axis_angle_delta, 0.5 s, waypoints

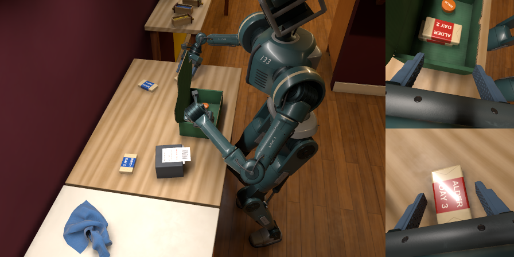R 348 -470 28, 54 35 -77, 55 -83 1, 82. L 351 8 126, -25 -60 -76, -93 37 1, 82. Base. Camera 576 1093 1147, -12 -71 -70, -98 19 -2

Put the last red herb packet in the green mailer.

right position: 0.0 0.0 -1.0; gripper: 5.2
left position: 0.2 0.3 0.1; rotation: -0.55 -0.46 0.70 0.7
base: 0.0 0.0 0.0
